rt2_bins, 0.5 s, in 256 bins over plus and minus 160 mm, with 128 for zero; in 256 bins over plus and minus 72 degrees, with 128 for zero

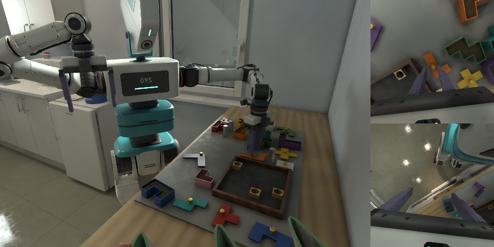R 284 -215 304, 0 0 -100, 0 100 0, 128. L 390 405 57, 0 0 -100, -34 94 0, 36. Base. Camera 1085 -170 537, -87 32 -38, 35 94 -1

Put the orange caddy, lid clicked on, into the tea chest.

0 128 128 128 128 128 128 0 124 131 120 128 128 128 183 128 128 128
